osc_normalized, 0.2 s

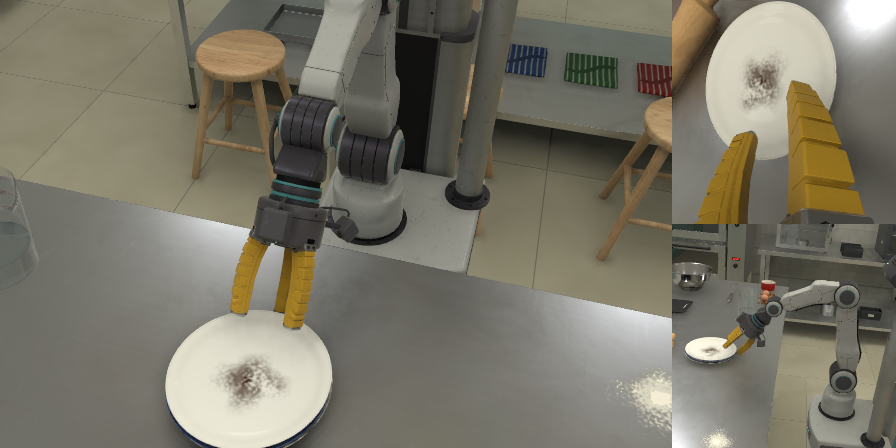R 511 -17 50, 64 -3 -77, -42 -85 -32, 59. Camera 1035 219 755, -69 -20 -69, -28 96 0

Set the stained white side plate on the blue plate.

[-0.067, 0.004, 0.075, 0.005, -0.014, 0.001, -0.41]
